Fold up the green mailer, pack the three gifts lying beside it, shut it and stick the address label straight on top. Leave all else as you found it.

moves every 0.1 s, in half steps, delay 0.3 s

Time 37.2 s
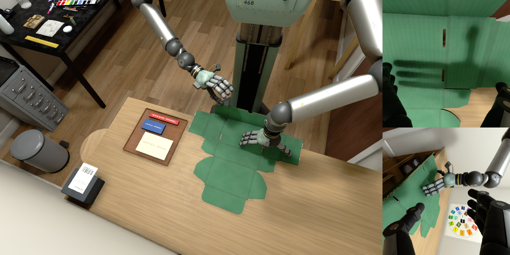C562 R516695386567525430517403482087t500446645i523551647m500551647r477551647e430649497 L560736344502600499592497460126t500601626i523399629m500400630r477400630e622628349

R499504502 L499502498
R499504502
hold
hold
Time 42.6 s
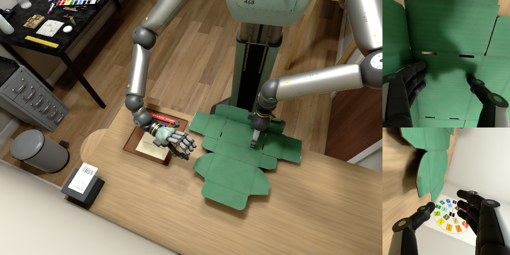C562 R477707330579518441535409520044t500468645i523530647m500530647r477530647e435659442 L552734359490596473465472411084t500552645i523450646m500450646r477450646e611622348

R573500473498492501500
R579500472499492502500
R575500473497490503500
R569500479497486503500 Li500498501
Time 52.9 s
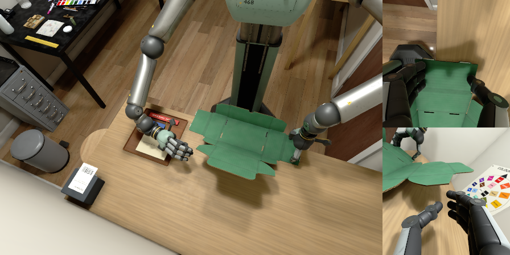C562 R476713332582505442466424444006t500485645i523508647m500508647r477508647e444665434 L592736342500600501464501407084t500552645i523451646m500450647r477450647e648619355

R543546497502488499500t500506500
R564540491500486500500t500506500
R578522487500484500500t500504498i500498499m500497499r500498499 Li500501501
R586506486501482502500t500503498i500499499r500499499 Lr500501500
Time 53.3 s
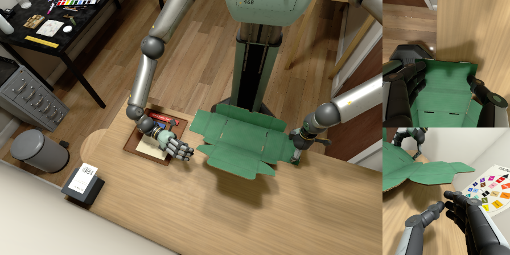C562 R479717332583505445467425443000t500489645i523504647m500505647r477504647e447664427 L592736342501600501464501407084t500551645i523451647m500450647r477450647e648619355

R581492486497482503500m500497498
R568474498488478508500t500503499i500499500r500499500
R552458511477474515500t500503498m500496498 Lm500501500
R533456527469474520500
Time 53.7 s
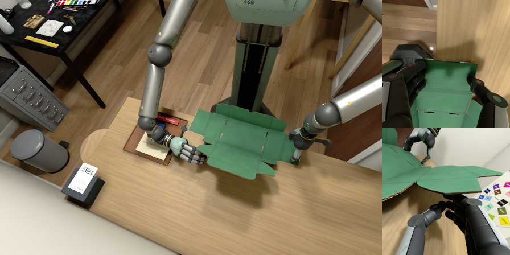C562 R495722329589506456475425440000t500491645i523503646m500506648r477503646e455663418 L592736342500600501464501407084t500551645i523451647m500450647r477450647e648619354

R527464540463476522500m500496499
R524472545459478523500t500503499 Li500500501r500501500
R523480547460480525500
R524492551463480530500
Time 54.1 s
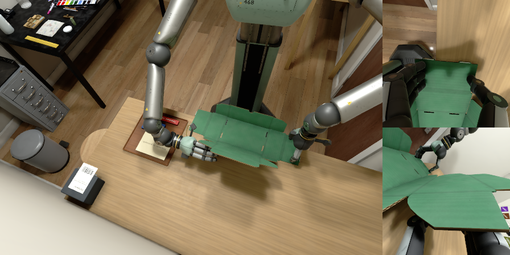C562 R505714333595509471494412452000t500492645i523502646m500506647r477502646e448659420 L592736342501600501464501407084t500552645i523451647m500450647r477450647e648619354

R527500554467480535500
R528510556475482541500 Li500499500
R527520554485486546500
R525532549497490551500
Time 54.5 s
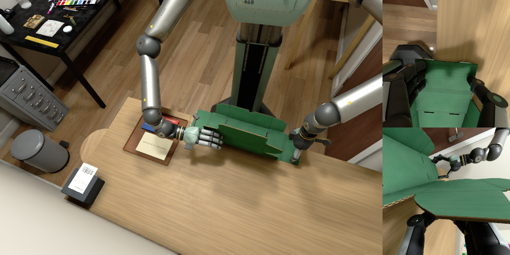C562 R510711344595523480519404480000t500491645i523503646m500506647r477502646e439656429 L592736342501600501464501407084t500552645i523451647m500450647r477450647e648619354

R521538540506494553500 Lt500504499
R516542533510496553500e497478478
R514542525511500555500 Lr500502500
R512542519511504555500 Lt500503500
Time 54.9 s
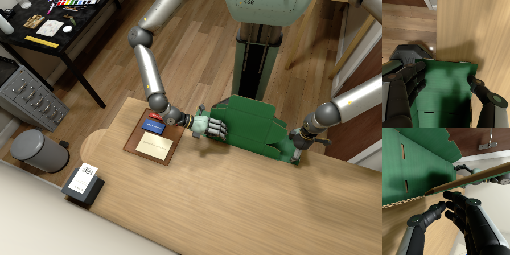C562 R515717355584553486552415491000t500491645i523503647m500506647r477502646e433652434 L592736342500600501464501407084t500552645i523451646m500450646r477450646e648619355

R512538517509504550500i500496499m500494499r500498500 Li500498501
R508534512506504534500
R505534511m500495499 Lm500501501r500502501
Rm500495498 Lt500500501
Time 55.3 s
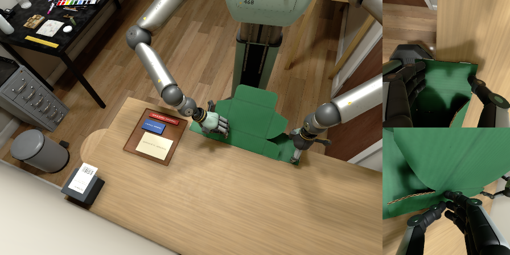C562 R517724360557581489580442485000t500491645i523506646m500506647r477502646e436648426 L592736342501600501464502407086t500554644i523451646m500450646r477450646e648619354

Rm500496498
Rt500503498i500495500m500498498r500502500 Lt500500501
Lt500499500i500497501
Lt500499500
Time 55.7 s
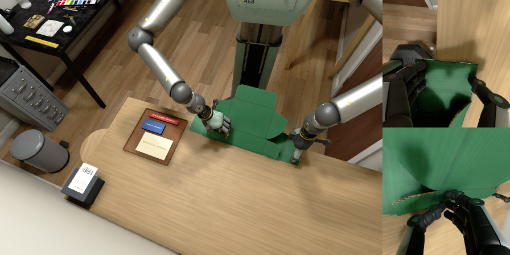C562 R517725361550586491584449482000t500491645i523507646m500505648r477500646e437648424 L592736342501600501464501407086t500553645i523451646m500450646r477450646e648619354

Lm500502501
hold
R504524505497500503500 Lt500499500r500503501
R499512498495498485500 Lt500498500
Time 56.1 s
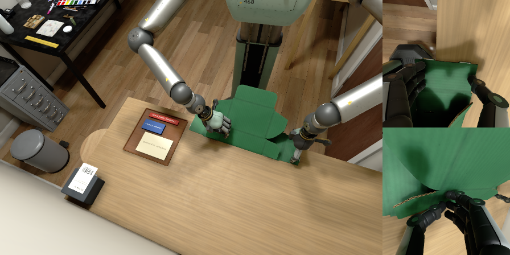C562 R517725361550586491584449482000t500492644i523508646m500506647r477502646e437648424 L592736342500600501464501407086t500553645i523450646m500449646r477449646e648619354

R495494489491496465500
R490478480488498454500i500493500m500495499r500498500 Lt500498501m500503501
R487466472486500448500 Lr500504501
R486460469488500447500
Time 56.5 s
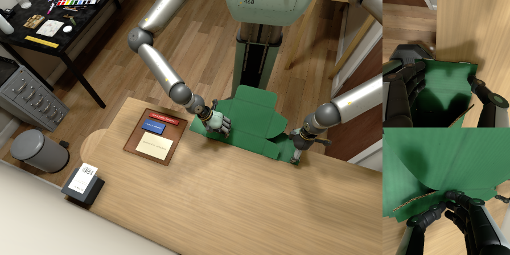C562 R517725361557581491580442484000t500492644i523507647m500506647r477502646e435649427 L592736341500600502464502407086t500553645i523450646m500449647r477449647e648619354

R486458462491502449500i500500499m500498498r500501499 Lm500504501r500505501
R482464455497508449500r500502500 Li500498501
R482472453504512451500 Lt500498500r500505500
R478480448514516456500 Li500497501m500504500
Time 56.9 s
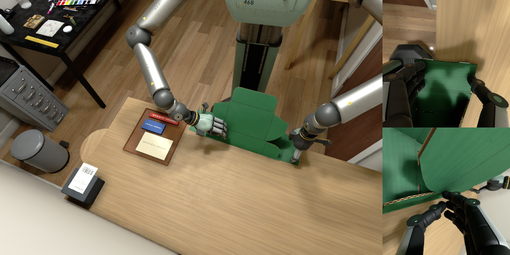C562 R514717355583554487553416491000t500491644i523501646m500505648r477501646e434652432 L592736341500600501464501407086t500552645i523450647m500449647r477449647e648619355

R474488449523516459500t500502499m500497499 Li500498501m500502500r500503500
R466498456530518468500 Lt500495500i500502500m500503500
R455504468532518475500 L507520504t500494500i500503500
R438506490524514484500 L508510506t500495500i500503500m500503500r500502500
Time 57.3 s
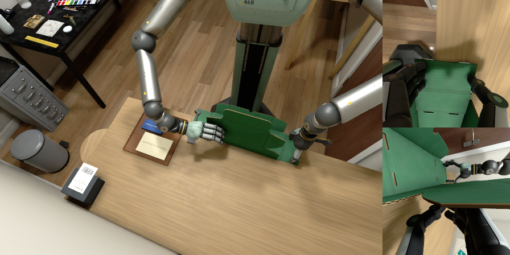C562 R509711344595524481520404481000t500492644i523502645m500506647r477502646e441656427 L592736341500600501464501407086t500552645i523450647m500449647r477450647e648619354

R424504511516508491500 L508498506t500496500i500502500
R413502524509504495500 L506486505t500498500
R415498530504502499500 L501474502t500502500i500499500m500499500r500499500
R442498524 L499478502t500503500m500499500
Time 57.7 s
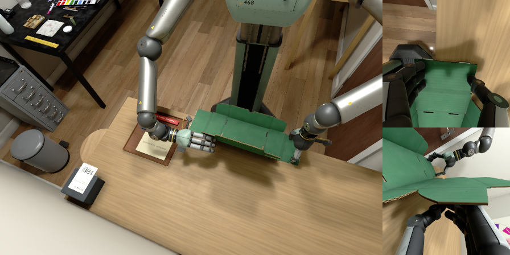C562 R497712339596512474501408461000t500492644i523502646m500506647r477502646e443655423 L592736342500600501464501407082t500550645i523451646m500450646r477451646e649619355

R481498512
hold
Rt500503499
hold
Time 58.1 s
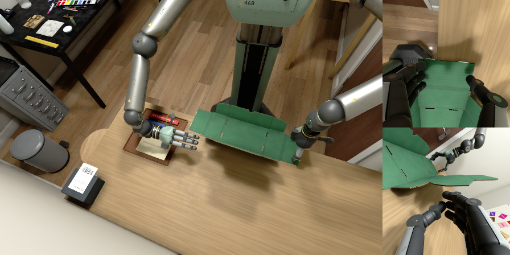C562 R482712344596512473499409458000t500492644i523502646m500506647r477502646e440651422 L592732342500600500464500407083t500551645i523451646m500450646r477451646e651617355

hold
R502500506 L499500504
hold
L499500504
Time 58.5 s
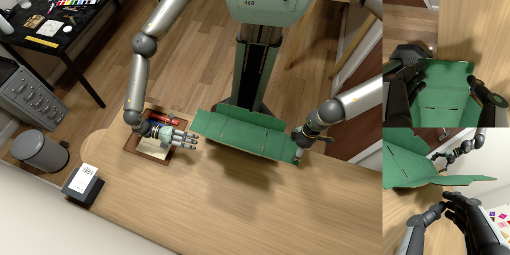C562 R483712343596512474500409458000t500492644i523502646m500506647r477502646e440651422 L592732342500600500464500407083t500551645i523451646m500450647r477450646e651617355

R501498504
hold
hold
R501498516484488509500t500499500i500503501m500499500r500503501 L497500505t500496500i500504500m500503500r500504500
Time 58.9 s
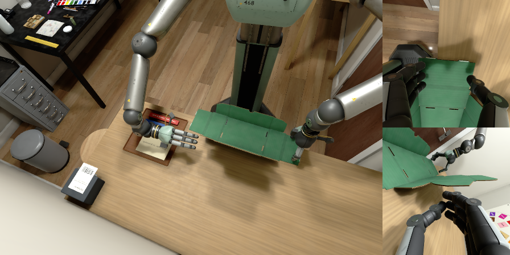C562 R482712344596512474500409458000t500492644i523502646m500506647r477502646e440651423 L592732342500600500464500407083t500551645i523451646m500450647r477450646e651617355

R498496528467474521500t500486502i500517503m500512501r500517502 L492498507t500494500i500505500m500505500r500505500
R495494533458468526500t500470502i500534502m500525501r500534502 L490498507m500505500r500505500
R496496535458468526500t500467501i500537500m500530500r500537500 L490498509500502500500t500495500m500502500r500502500
R496496535460468525500t500474499m500522499 L490498509t500502500m500501500r500501500
R498496534460468527500t500484498i500515498m500518498r500514498 L488498510t500499500m500501500r500501500
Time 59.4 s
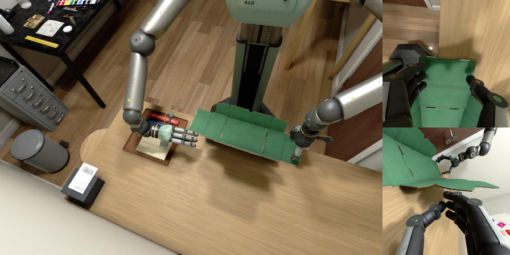C562 R482712348597518483513404474008t500486645i523511647m500511648r477511648e437645421 L591732343500600500464500407077t500548645i523454646m500453646r477454646e650617355

R498494534458468527500i500506499 L486498509t500497500i500504500m500504500r500504500
R498496534460468525500 L480498510t500500501i500501500m500501500r500501500
R497498532460468525500 L469496516t500499500
R501500529460468525500 L460498521t500501500
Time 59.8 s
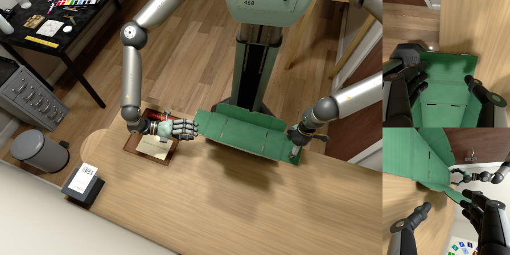C562 R481712355594533497534406510065t500457645i523542647m500540647r477542647e432634421 L588732344500600500463500407074t500547645i523455646m500455646r477455646e648618354

R500504527461468524500 L455498522e454504485
R503506524460468527500 L449498524e451500484
R504512520460468527500 L446496523
R505518517460468525500 L447498525
